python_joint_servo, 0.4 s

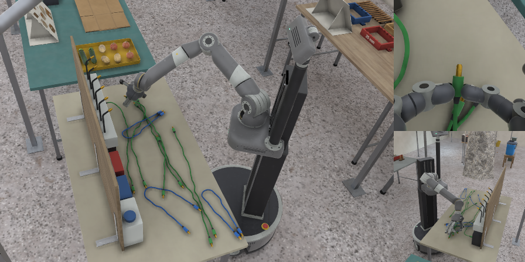R joints 43 64 58 93 98 -68 -5, 766 -140 866, 42 -36 -84, -23 -93 28, 7, tips 0 -18 157, 30 94 177, 0 12 161, -30 95 177. Torso joints 742. Base. Camera 231 1498 2454, 5 -68 -73, -98 -17 9
arm.servo_j([0.743, 1.121, 1.015, 1.628, 1.706, -1.186, -0.093])
arm.gripper.move(0.007)
arm.move_thumb(0.000, -0.018, 0.157)
arm.move_index(0.030, 0.094, 0.177)
arm.move_middle(0.000, 0.012, 0.161)
arm.move_ring(-0.030, 0.095, 0.177)
torso.move(0.742)
base.move(0.000, 0.000, 0.000)

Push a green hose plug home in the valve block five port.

arm.servo_j([0.820, 1.122, 1.064, 1.759, 1.518, -1.058, -0.286])
arm.gripper.move(0.000)
arm.move_thumb(0.000, 0.000, 0.146)
arm.move_middle(0.000, -0.019, 0.137)
arm.move_ring(-0.030, 0.094, 0.176)
torso.move(0.741)
